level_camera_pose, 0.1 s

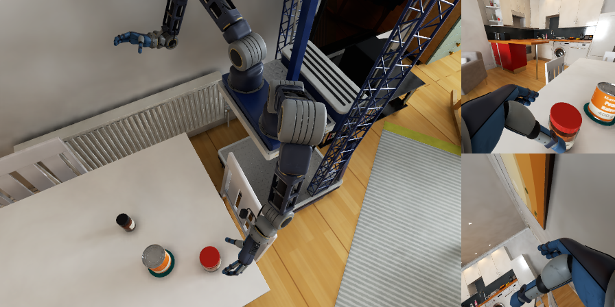R -424 752 973, -21 -17 -96, -89 -37 27, 81, tips 13 -10 103, 18 89 104, 3 90 105, -11 90 102. L -20 935 186, -75 66 4, 5 0 100, 81, tips 13 9 104, 18 -88 105, 4 -88 106, -11 -89 102. Camera 1064, -1 86 52, 100 1 0
R394688493479483404411463527081t500500500i500500500m500500500r500500500 L495734296425566504505500600081t500500500i500500500m500500500r500500500

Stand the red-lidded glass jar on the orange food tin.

L488740297425566504505500600081t500501500i500499500m500498500r500499500
